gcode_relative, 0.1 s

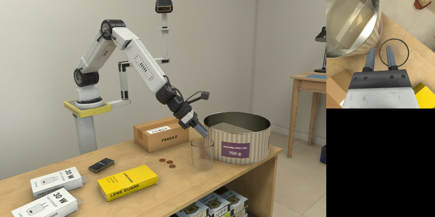R 701 184 999, 49 47 -73, 69 -72 0, 26. Camera 1292 -418 1339, -78 56 -28, 60 80 -5

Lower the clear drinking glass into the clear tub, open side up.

G91 G1 X0.0 Y-0.1 Z-5.1
